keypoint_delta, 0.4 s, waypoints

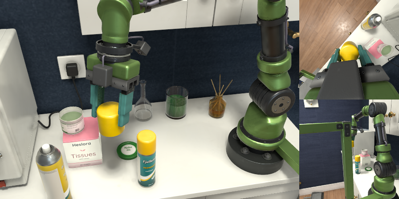R -81 390 487, -10 97 -21, -88 1 47, 55. Camera 1516, 0 59 81, 100 0 0

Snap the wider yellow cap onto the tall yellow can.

R361517483490500499501499501
